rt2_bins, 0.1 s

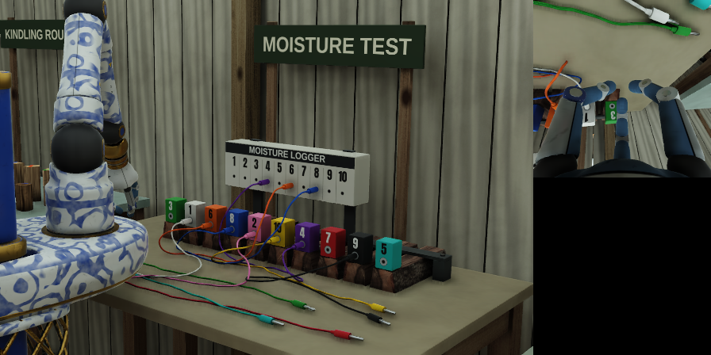R 410 272 900, 38 22 -90, 25 91 33, 23, tips 0 -19 146, 17 10 147, -17 10 146. Base. Camera -921 -1345 1364, 75 64 -18, 65 -76 1

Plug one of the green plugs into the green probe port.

0 124 138 126 122 133 140 215 128 128 128 128 128 128 128 128 128 128 128 128
